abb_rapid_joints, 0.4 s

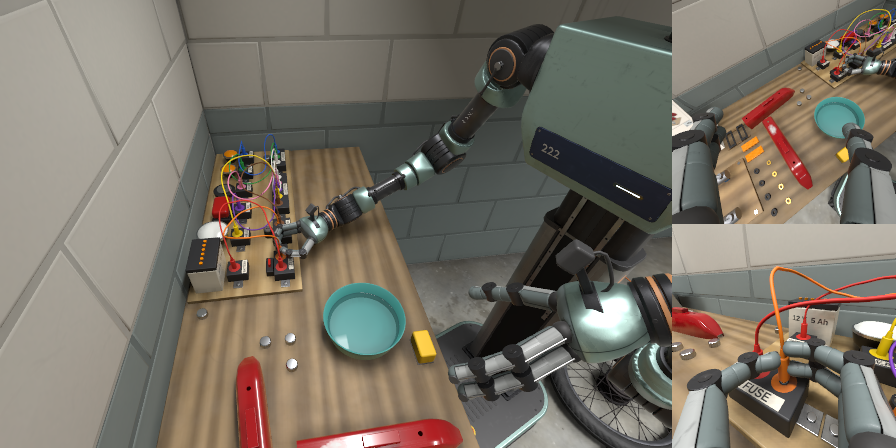R joints -8 25 77 -19 22 130, 574 -377 71, 98 18 -7, 18 -98 5, 3, tips 0 -11 128, 12 7 130, -12 10 130. L joints 22 4 136 40 -109 60, 497 116 363, 56 -56 -61, -79 -57 -22, 126, tips 0 75 145, 12 -74 147, -12 -74 147. Torso joints 781. Base. Camera 741 214 710, -37 -64 -67, -88 48 2
T_ROB_R: MoveAbsJ [-8.1,25.3,76.9,-19.4,22.5,130.2], vmax, fine, tool0;
T_ROB_R: g_MoveTo 2.9;
T_ROB_R: Set_thumb [0.0,-11.5,128.4];
T_ROB_R: Set_index [11.5,7.3,129.6];
T_ROB_R: Set_middle [-11.5,9.7,130.3];
T_ROB_L: MoveAbsJ [22.1,4.3,135.9,40.4,-108.8,60.3], vmax, fine, tool0;
T_ROB_L: g_MoveTo 126.1;
T_ROB_L: Set_thumb [0.0,75.1,145.4];
T_ROB_L: Set_index [11.5,-74.1,146.5];
T_ROB_L: Set_middle [-11.5,-74.1,146.5];
Set_torso [781.1];
Set_base [0.0,0.0,0.0];

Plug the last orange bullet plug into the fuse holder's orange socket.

T_ROB_R: MoveAbsJ [-7.6,24.6,73.7,-20.0,22.6,130.0], vmax, fine, tool0;
T_ROB_R: g_MoveTo 0.0;
T_ROB_R: Set_thumb [0.0,7.9,114.1];
T_ROB_R: Set_index [11.5,-8.6,118.7];
T_ROB_R: Set_middle [-11.5,-8.7,118.4];
T_ROB_L: MoveAbsJ [22.5,3.5,135.3,39.6,-109.1,59.7], vmax, fine, tool0;
Set_base [0.0,0.1,0.0];
